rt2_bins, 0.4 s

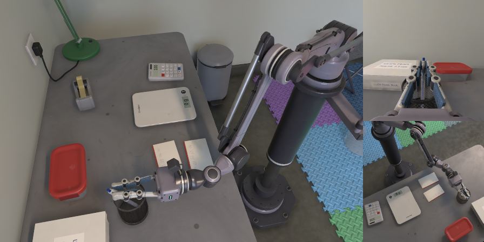R 665 270 863, 99 4 12, 4 -100 -1, 11. Camera 574 603 1490, -12 -64 -76, -98 19 0

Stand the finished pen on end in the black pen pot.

0 128 128 128 128 128 128 154
